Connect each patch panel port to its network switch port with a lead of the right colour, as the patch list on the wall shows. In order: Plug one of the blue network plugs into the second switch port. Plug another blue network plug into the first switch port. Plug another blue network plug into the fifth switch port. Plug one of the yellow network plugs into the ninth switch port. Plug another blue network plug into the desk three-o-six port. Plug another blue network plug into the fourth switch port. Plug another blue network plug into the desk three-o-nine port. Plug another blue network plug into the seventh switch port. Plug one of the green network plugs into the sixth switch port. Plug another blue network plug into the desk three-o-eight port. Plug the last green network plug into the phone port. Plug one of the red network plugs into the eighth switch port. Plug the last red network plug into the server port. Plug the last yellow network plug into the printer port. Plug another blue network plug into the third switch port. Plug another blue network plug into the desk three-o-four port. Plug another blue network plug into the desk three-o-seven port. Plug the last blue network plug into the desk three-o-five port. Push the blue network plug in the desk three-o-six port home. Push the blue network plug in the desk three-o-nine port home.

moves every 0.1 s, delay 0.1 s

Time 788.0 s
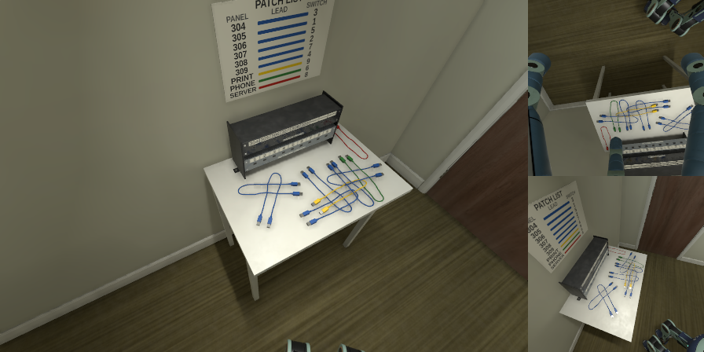C552 R630584288500600500402500521142t500418647i571541647m429541647e559511239

hold
B501499503
B504495510
B509489520
B514484530
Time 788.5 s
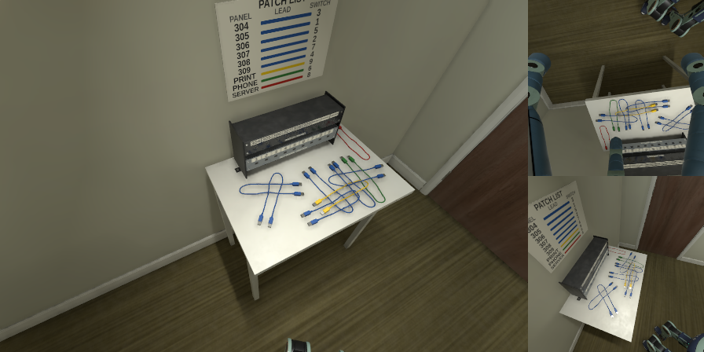C552 R630584288500600500402500521142t500418647i571541647m429541647e560511239

B518480539
B521476547
B524472554
B527469559
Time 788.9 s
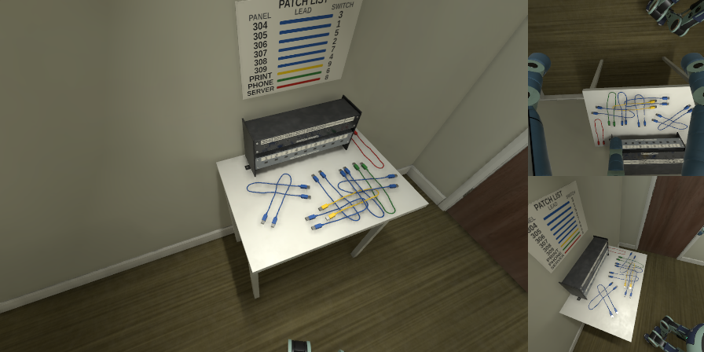C552 R630584288500600500402500521142t500418647i571541647m429541647e559511239

B530467564
B531466567
B532466569
B532466569
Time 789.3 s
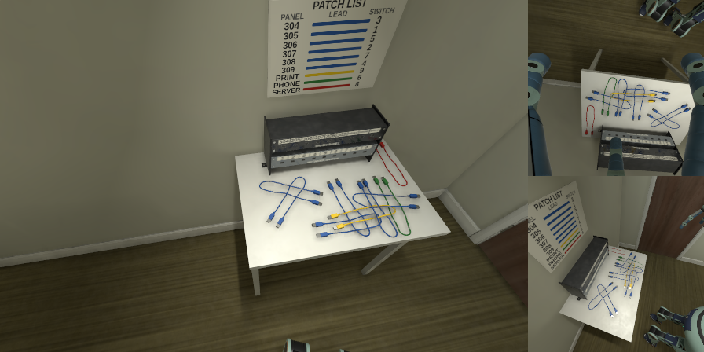C552 R630584288500600500402500521142t500418647i571541647m429541647e559511239

B531466567
B530467565
B527470560
B524473554
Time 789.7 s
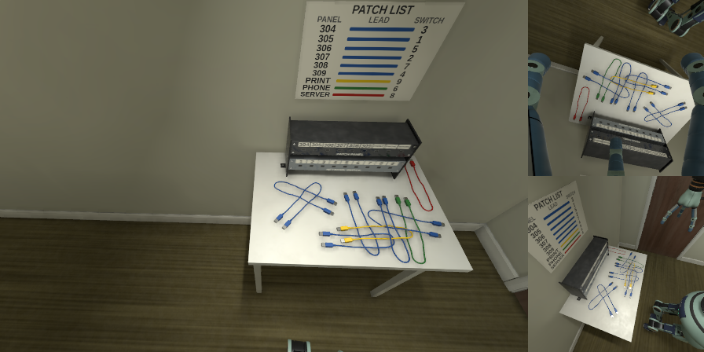C552 R630584288499600499402500521142t500418647i571541647m429541647e558511239

B522476548
B518479540
B514484531
B509489521
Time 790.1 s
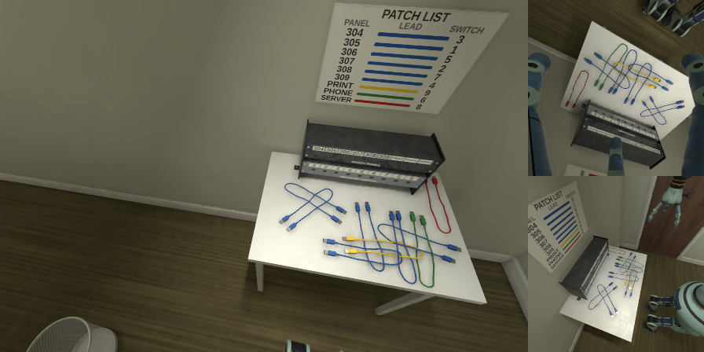C552 R630584288499600499402500521142t500418647i571541647m429541647e558511239

B505494511
hold
hold
hold
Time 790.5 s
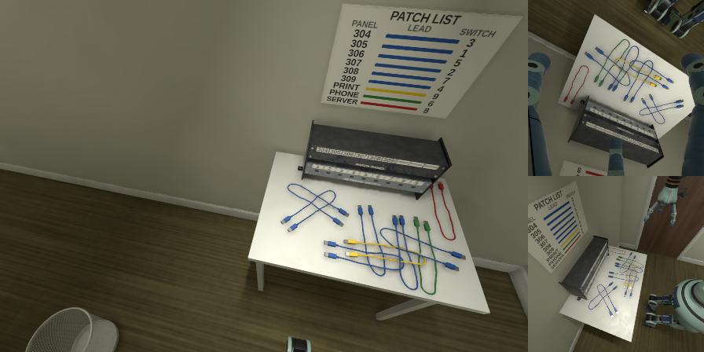C552 R630584288500600500402500521142t500418647i571541647m429541647e559511239

hold
hold
R493505504498501496500t500505500i495497500m505497500
R484511508497502491500t500512500i490494500m510494500
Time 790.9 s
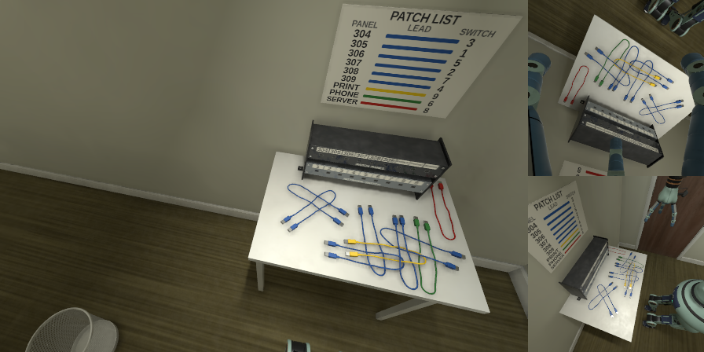C552 R629585288502600498402502522142t500419647i570540647m430540647e558511239

R473519514497502485500i490494500m510494500
R466525517497502480500t500510499i491495499m509495499
R462529519501500478500t500507500i491495500m509495500
R461531520506497479500t500506500i490495500m510495500
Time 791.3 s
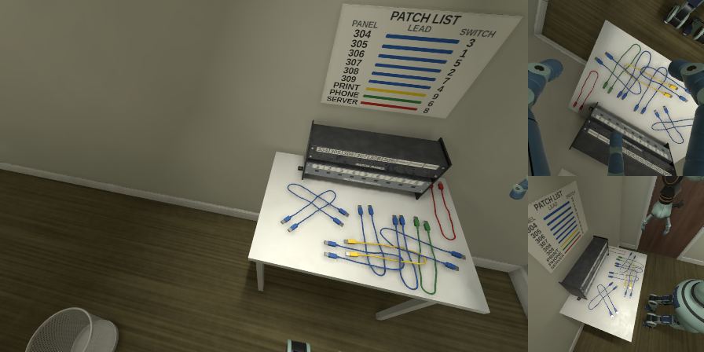C552 R617595295529596495407529523117t500433646i557533647m443533647e549509232

R460532519512495483500t500505500i490494500m510494500
R460532519516493487500t500506500i490494500m510494500
R461532519518493493500t500507500i490494500m510494500
R461533519520493498500t500508500i490494500m510494500
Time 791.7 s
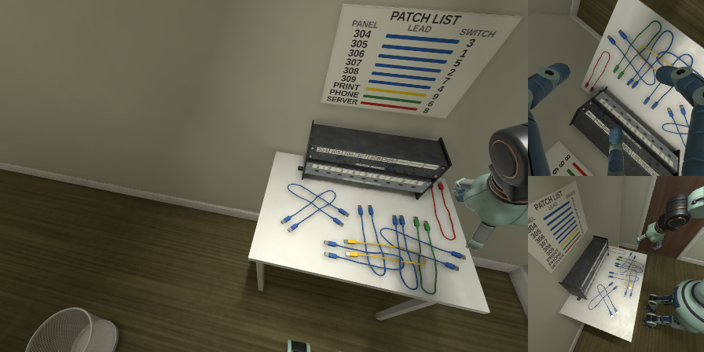C552 R600608304547586517413543523094t500440647i545526647m455526647e546508224

R461533519520494505500t500509500i490494500m510494500
R462531519519494511500t500509500i490494500m510494500
R464530519516495516500t500509500i489494500m511494500
R464530519512496519500t500510500i489494500m511494500
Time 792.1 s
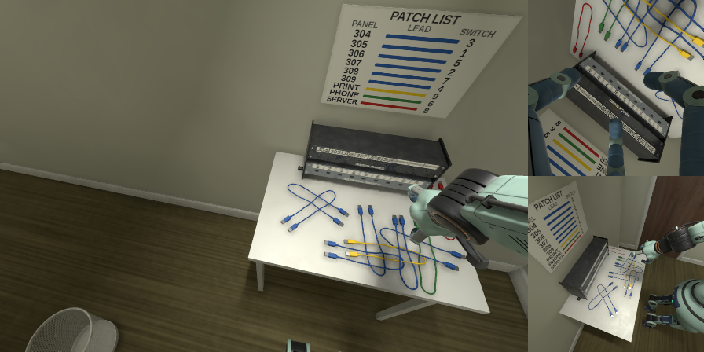C552 R583622313534583544407525525069t500451647i534519647m466519647e547508226

R465530520508496521500t500512500i489494500m511494500
R467530520505495522500t500512500i489494500m511494500
R470528519503496523500t500512500i490494500m510494500
R473525518501497524500t500512500i495497500m505497500
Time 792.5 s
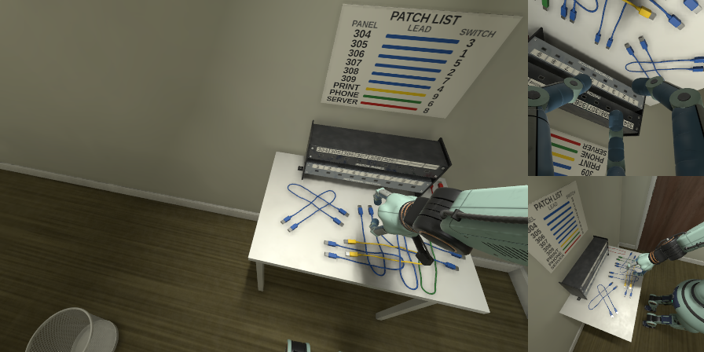C552 R567634322505585552402493520041t500465647i522513647m478513647e551510239

R475524517498499524500t500512500i496498500m504498500
R478521517496501523500t500504500i497499499m503498499
R480520516494501522500t500507497i489493495m511493495
R481520516492500522500t500505500i500499500m501500500
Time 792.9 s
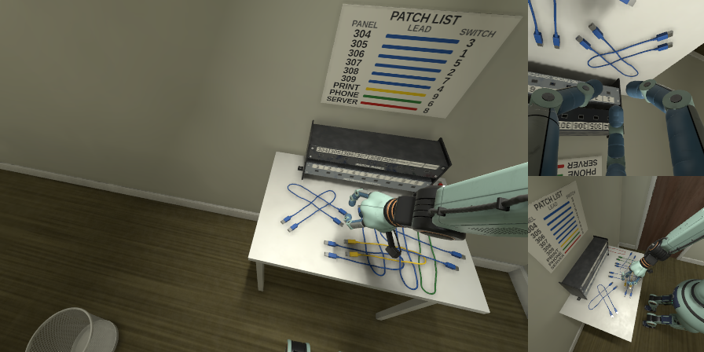C552 R555644328475585547410462521026t500475646i516510646m484509646e556516256

R482520516490500521500t500508498i493495497m507496497
R482520516489499519500t500512496i487493493m513493493
R481520515487498518500t500500501i503503501m496502501
R480520515485497517500
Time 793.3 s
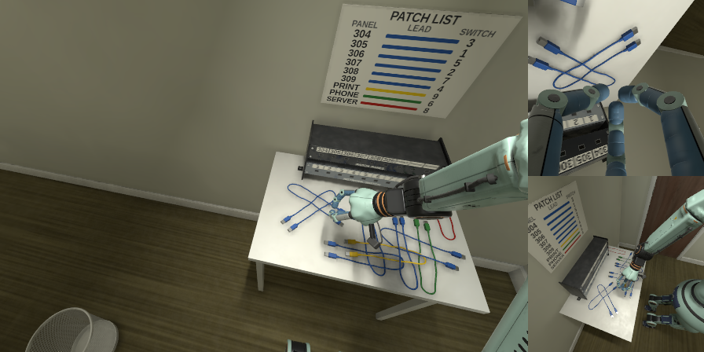C552 R545652334450581532424442529005t500486643i507504642m493504642e562526272

R480521516484496515500
R479522516483494512500
R479522515481493509500
R479523514480492506500
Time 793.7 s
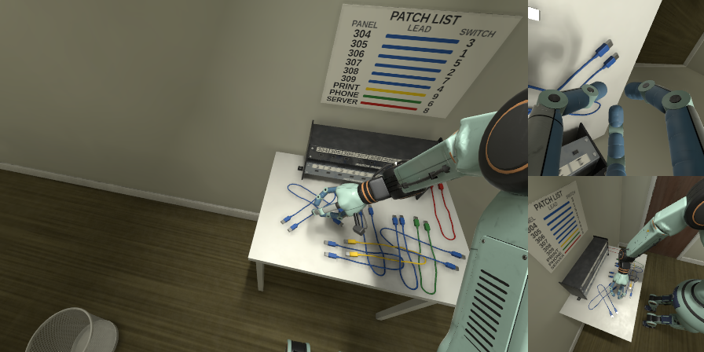C552 R535661340434575505432438539024t500480647i517510646m483510646e564542289

R480525512480492503500
R482527509480492500500
R486528505480492496500
R490528501481493494500
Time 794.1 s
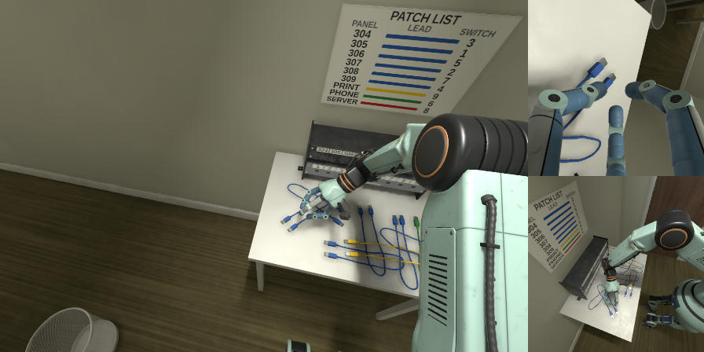C552 R528673343436572474427452548025t500480647i517511646m482510646e560562302

R493522500486495494500
R496515499490496495500
R498508499
R499503500
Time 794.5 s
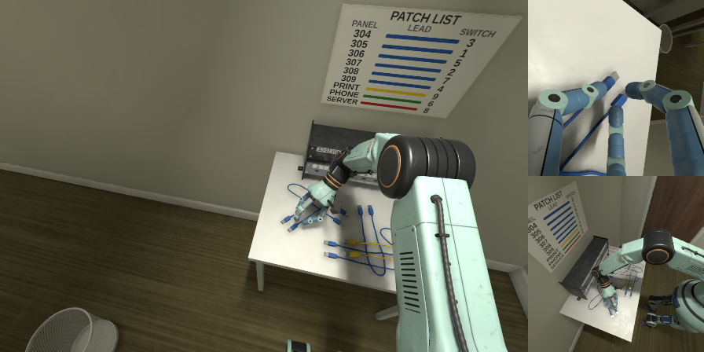C552 R526680342443571459421465550025t500480647i517511646m482510646e556573307

hold
hold
R496508498500500500500
R492515496500499500500
R491517495
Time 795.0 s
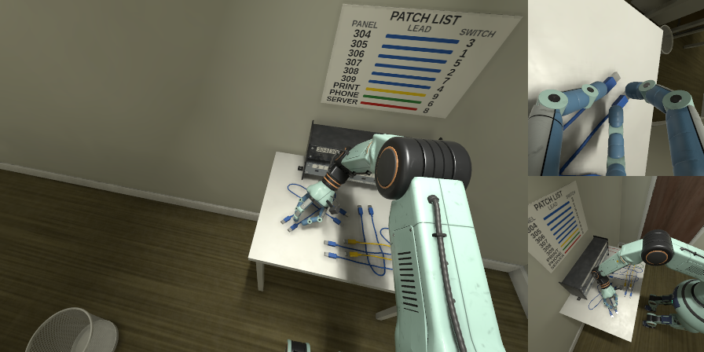C552 R525682342443571459421465550025t500480647i517511646m482510646e555575308

R492514496500499500500
R494512496
R495510496
R497506498
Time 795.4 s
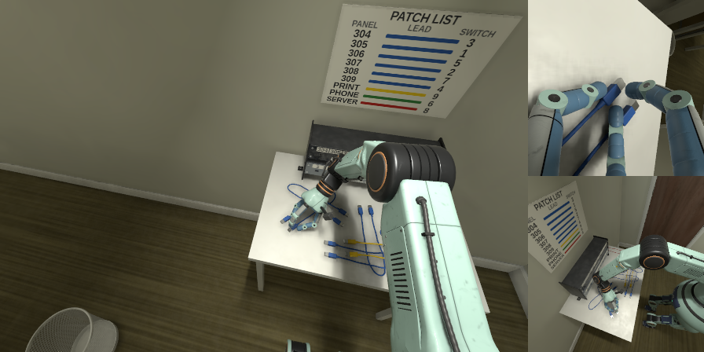C552 R522687340443571458420465549023t500482646i517511646m483510646e554577309

R498505499t500496502
Rt500494502m498500501
Rt500493503m497500502
Rt500500502i497497500m501498501
R497505501m502497501
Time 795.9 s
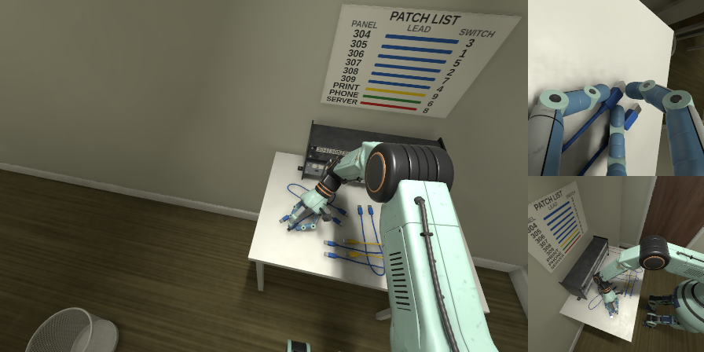C552 R521688340443571458420465549021t500484645i517511646m484510646e554578309

R495505502500499500500t500501502m502497501
Rt500496502i496498500m498499501
Rt500497501i498499500m499498500
Rt500500501i497498498m503496498
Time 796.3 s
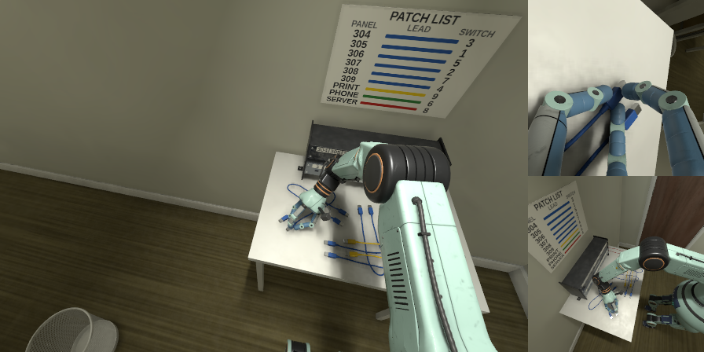C552 R521688340444571457419465548014t500487645i513508646m487510646e553578310

Rt500503499i494496496m507493496
Rt500505498i491495495m510492495
R499503501t500506497i491495495m512490493
R501496502t500511495i487493492m517486488
